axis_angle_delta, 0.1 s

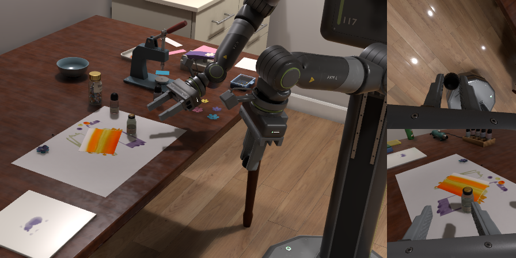R 241 -551 75, 81 -44 -38, -48 -87 -2, 60. L 637 -100 268, 0 -17 -99, -69 -72 12, 23. Camera 1652 285 912, -78 -40 -48, -48 88 6

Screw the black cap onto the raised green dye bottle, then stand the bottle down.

right position: -1.2 -2.3 -2.1; rotation: -0.18 0.07 -0.98 5.6
left position: 0.0 0.0 0.1; gripper: 0.0
